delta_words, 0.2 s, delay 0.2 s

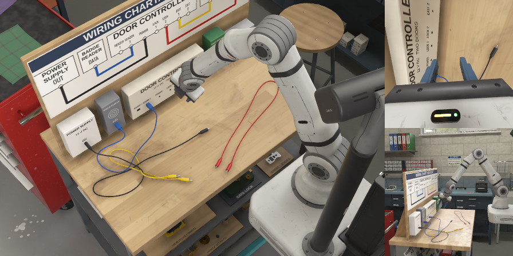R -67 1365 1119, -18 91 38, 73 38 -57, 46. Base. Camera 1517, -2 81 58, 100 3 0

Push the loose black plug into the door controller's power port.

R right 9 down 32 near 14 tipaway 3 cw 10 tipright 15 B500500500
